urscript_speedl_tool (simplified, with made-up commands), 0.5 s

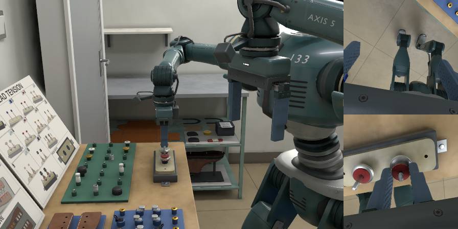R -27 438 1130, 0 100 0, -4 0 100, 25. L 144 217 646, 0 100 0, -44 0 90, 110. Base. Camera 518, 0 30 96, 100 1 0

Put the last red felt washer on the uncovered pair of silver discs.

right: speedl(in_tool([0.000, 0.000, 0.018, 0.00, 0.00, 0.00]), a=5)
right: rq_move(163)
left: speedl(in_tool([0.000, 0.000, 0.000, 0.00, 0.00, 0.00]), a=5)
left: rq_move(0)
set_base([0.000, 0.000, 0.000])
